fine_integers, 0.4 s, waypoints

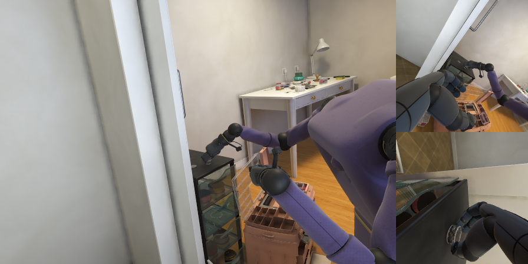R 782 -332 663, 53 -47 -71, 67 74 0, 27, tips 15 17 105, 26 60 106, 7 60 106. L 544 101 772, -53 -81 -25, -85 49 20, 45, tips 16 -10 106, 26 -71 107, 7 -71 107. Camera 655 947 1142, 12 -96 -25, -99 -9 -13
78230,-33155,66304,8496,22272,-3576,2735,1477,1694,10530,2632,5989,10634,718,5987,10633,54415,10127,77151,10498,-15326,5512,4526,1629,-992,10571,2632,-7078,10663,718,-7078,10663

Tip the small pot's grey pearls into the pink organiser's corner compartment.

75156,-32424,69304,9733,22302,-3644,1235,1699,2582,10439,2632,5400,10541,718,5605,10545,54466,10136,77179,10477,-15372,5503,4538,1634,-959,10572,2632,-7098,10665,718,-7100,10666
